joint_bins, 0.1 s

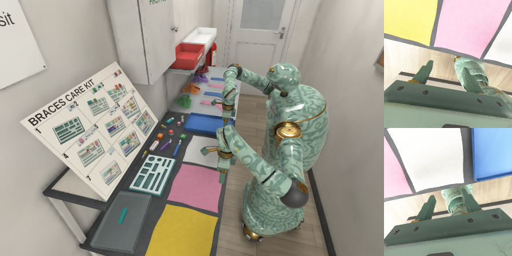R joints 127 4 -92 101 -101 103 -117, 408 55 179, 0 0 -100, 0 -100 0, 62. L joints 97 90 -58 120 160 -143 89, 381 434 199, 0 -1 -100, 1 -100 1, 70. Torso joints 192. Base. Camera 372 1037 887, 19 -78 -60, -97 -24 0

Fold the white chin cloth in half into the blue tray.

127 127 127 127 127 127 129 117 129 116 127 120 126 124 134 117 127 128 128 128
